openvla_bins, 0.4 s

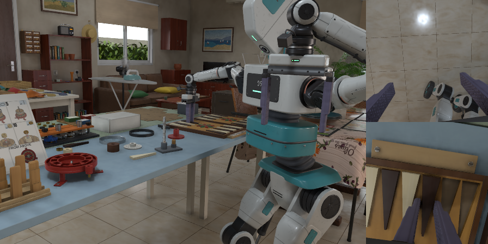R 44 -9 2049, -3 98 19, 61 -14 78, 26. L 269 3 808, -3 98 20, -84 -13 52, 128. Base. Camera 427, 3 -98 -20

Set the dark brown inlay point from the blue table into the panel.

130 121 125 128 128 128 15 128 128 128 128 128 128 255 128 128 128
